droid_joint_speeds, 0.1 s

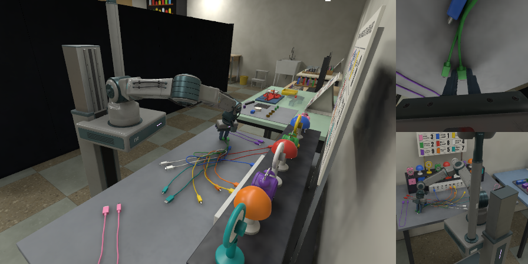R joints 18 79 68 98 -62 57 -61, 498 281 16, -21 26 -94, -79 -61 1, 17. Torso joints 543. Camera 729 -751 526, -32 85 -42, 93 37 4

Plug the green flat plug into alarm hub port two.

[0.09, -0.25, 0.12, 0.13, 0.16, 0.00, 0.27, 1.00, 0.002]
